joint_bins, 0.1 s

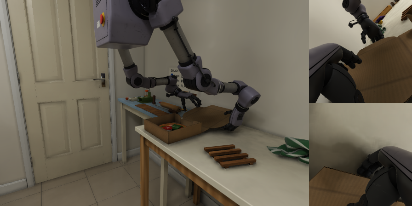R joints 32 -3 54 29 -80 97, 592 -113 63, 16 92 -37, -6 -36 -93, 60, tips 15 9 124, 24 84 125, 5 85 126, -14 84 122, -36 84 109. L joints 18 9 75 70 -72 -87, 548 153 82, 28 -39 -88, -24 86 -45, 96, tips 15 12 123, 26 -106 124, 5 -107 125, -16 -107 122, -40 -102 103. Torso joints 571. Base. Camera -250 -736 370, 48 85 -22, 87 -49 2

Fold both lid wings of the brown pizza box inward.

128 128 128 128 128 128 158 128 128 128 128 128 128 128 128 128 128 128 128 128 128 128 128 128 126 130 130 126 255 128 128 128 128 128 128 128 128 128 128 128 128 128 128 128 128 128 128 128
